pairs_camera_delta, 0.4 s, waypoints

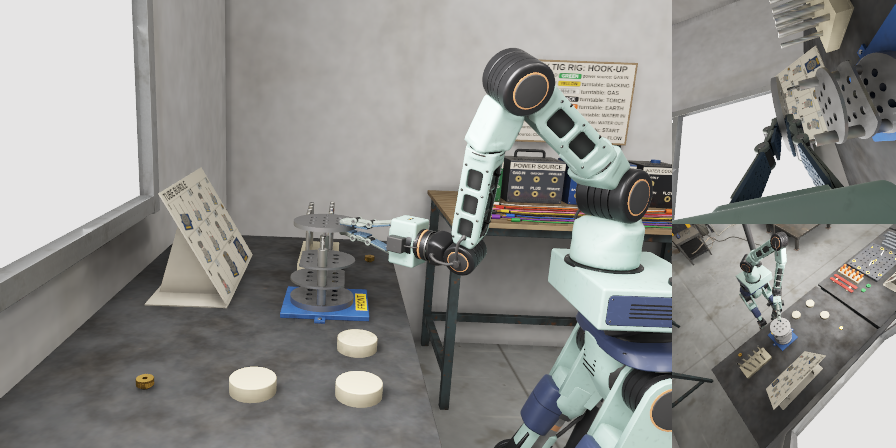R 31 8 1312, -80 -18 57, -5 97 24, 10. Base. Camera 1360, 4 -97 -23

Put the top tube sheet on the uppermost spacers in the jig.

position x=-4 y=+1 z=-4 rotation rx=+1.2 ry=-0.8 rz=+1.3 grip=-10 | base forward=+0 left=+0 turn_left=+0.0
